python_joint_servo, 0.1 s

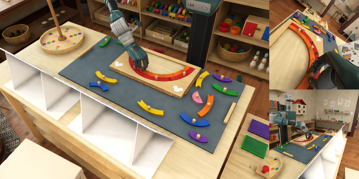R joints 92 53 -106 104 114 -43 -40, 498 -90 50, -3 5 -100, 23 97 4, 13, tips 15 33 124, 23 61 126, 6 60 125, -10 40 63, -21 39 57. Torso joints 580. Base. Camera 1186 395 780, -54 -42 -73, -57 82 -6
arm.servo_j([1.598, 0.934, -1.843, 1.810, 1.983, -0.758, -0.692])
arm.gripper.move(0.013)
arm.move_thumb(0.015, 0.033, 0.124)
arm.move_index(0.023, 0.061, 0.126)
arm.move_middle(0.006, 0.060, 0.125)
arm.move_ring(-0.010, 0.040, 0.063)
arm.move_little(-0.021, 0.039, 0.057)
torso.move(0.580)
base.move(0.000, 0.000, 0.000)

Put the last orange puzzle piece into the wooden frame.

arm.servo_j([1.635, 0.940, -1.841, 1.824, 1.997, -0.780, -0.674])
arm.gripper.move(0.021)
arm.move_thumb(0.015, 0.029, 0.124)
arm.move_index(0.023, 0.065, 0.126)
arm.move_middle(0.006, 0.065, 0.125)
arm.move_ring(-0.010, 0.040, 0.065)
arm.move_little(-0.021, 0.039, 0.059)
torso.move(0.583)
